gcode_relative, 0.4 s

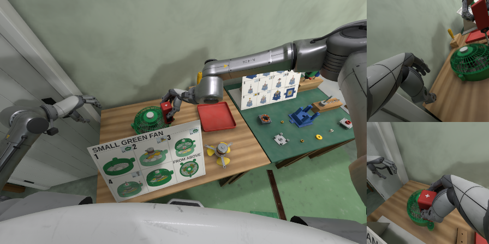R 513 115 237, -31 52 -80, 87 50 0, 36, tips 14 24 134, 26 76 135, 7 76 135, -11 75 131. L 498 459 203, 32 -15 -94, -85 39 -35, 64, tips 12 -11 134, 25 -91 135, 6 -91 135, -11 -91 131. Base. Head 5 56. Camera 124 8 731, 56 5 -83, 8 -100 0

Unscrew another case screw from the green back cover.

T1 G91 G1 X0.4 Y0.7 Z-0.5 A0.0 B0.0 C0.0 S20.6
T2 G91 G1 X0.0 Y0.0 Z0.0 A0.0 B0.0 C0.0 S64.0
